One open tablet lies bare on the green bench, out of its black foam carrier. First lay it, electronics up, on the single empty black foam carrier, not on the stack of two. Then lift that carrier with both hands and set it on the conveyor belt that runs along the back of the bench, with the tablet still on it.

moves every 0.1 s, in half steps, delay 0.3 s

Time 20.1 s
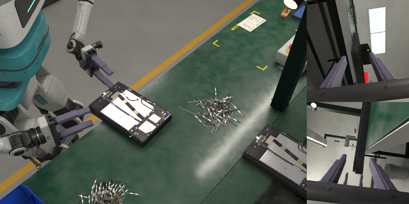C548 R440747452589500546500600500064e335699384 L455747497565499424500400501062e422698604

R541502529500504502500 L519500478
R539500529500506502500 L519500478
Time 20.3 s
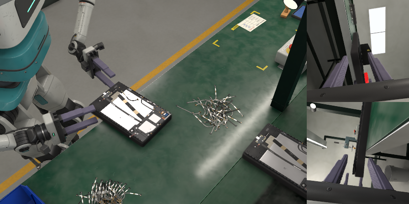C548 R444747456590499544501600500056e335702387 L457747495565499424500400501056e423699603

R531500524 L514500482
R520502517500502500500 L510500487
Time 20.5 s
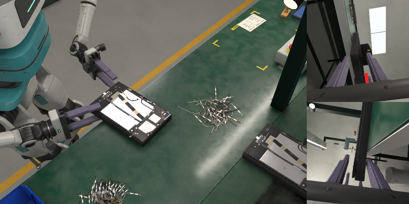C548 R449747459591499542501600500048e336707391 L459747492565500424500400500048e425699601

R511500507500502500500 L505500493
L502500498
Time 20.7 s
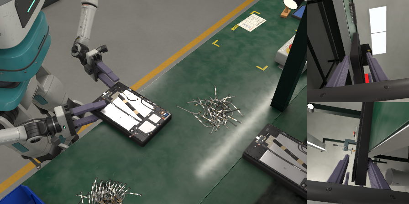C548 R453747462592500540500600500048e337710396 L461747490565500424500400500048e426700599

hold
R498500500500500500474 L500500500500500500477
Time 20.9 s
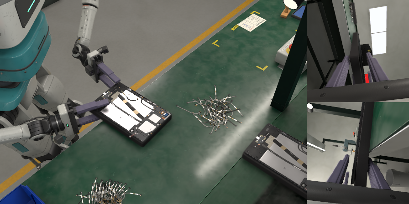C548 R455747464592500540500600500048e338713398 L462747489565500424500400500048e427700598

hold
R500500500
